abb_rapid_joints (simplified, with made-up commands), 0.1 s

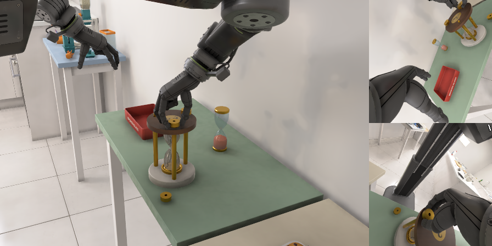R joints 80 37 -111 90 122 -68 -106, 409 -128 173, 0 0 -100, -82 57 0, 20, tips 13 23 104, 20 56 105, 5 56 104, -9 36 47, -18 35 43. L joints 62 69 -91 133 27 -54 36, 431 210 229, 20 24 -95, -77 64 0, 81, tips 13 11 103, 20 -89 104, 5 -89 105, -8 -34 56, -18 -32 50. Torso joints 929. Base. Camera -127 -685 533, 65 63 -42, 70 -71 1
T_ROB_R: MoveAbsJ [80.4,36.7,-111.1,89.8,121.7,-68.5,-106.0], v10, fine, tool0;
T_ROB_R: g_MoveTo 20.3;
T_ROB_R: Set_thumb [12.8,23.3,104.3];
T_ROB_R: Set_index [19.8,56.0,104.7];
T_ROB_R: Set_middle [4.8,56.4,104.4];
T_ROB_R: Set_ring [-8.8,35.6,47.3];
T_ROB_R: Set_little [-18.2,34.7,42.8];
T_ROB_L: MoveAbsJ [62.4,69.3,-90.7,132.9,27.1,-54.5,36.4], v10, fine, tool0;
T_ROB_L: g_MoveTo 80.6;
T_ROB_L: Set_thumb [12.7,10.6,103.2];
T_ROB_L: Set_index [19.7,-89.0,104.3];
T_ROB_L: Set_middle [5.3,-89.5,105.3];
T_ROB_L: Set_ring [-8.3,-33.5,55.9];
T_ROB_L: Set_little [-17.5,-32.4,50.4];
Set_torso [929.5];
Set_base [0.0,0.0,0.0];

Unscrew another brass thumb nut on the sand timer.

T_ROB_R: MoveAbsJ [80.3,37.3,-111.0,90.5,121.9,-66.8,-103.6], v30, fine, tool0;
T_ROB_R: g_MoveTo 19.6;
T_ROB_R: Set_thumb [13.9,22.8,104.3];
T_ROB_R: Set_index [19.8,56.5,105.2];
T_ROB_R: Set_ring [-8.5,35.4,47.2];
T_ROB_R: Set_little [-17.8,34.7,42.7];
T_ROB_L: MoveAbsJ [62.4,69.4,-90.7,132.8,27.1,-54.4,36.4], v10, fine, tool0;
T_ROB_L: Set_thumb [12.6,10.3,103.3];
T_ROB_L: Set_index [19.2,-89.0,104.3];
T_ROB_L: Set_middle [4.9,-89.5,105.3];
T_ROB_L: Set_ring [-8.3,-34.2,55.3];
T_ROB_L: Set_little [-17.3,-32.5,50.3];
Set_base [0.1,0.0,0.0];
